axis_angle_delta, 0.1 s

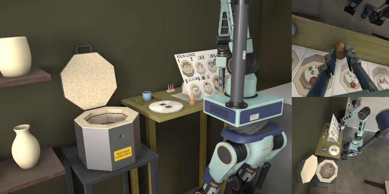R 322 -146 986, 0 0 -100, -60 80 0, 23. Base. Camera -823 891 1370, 87 -40 -28, -43 -90 -5

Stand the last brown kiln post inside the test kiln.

position: 0.0 0.0 0.4; rotation: 0.08 -0.97 -0.21 0.1; gripper: 0.0
base: 0.0 0.0 0.0
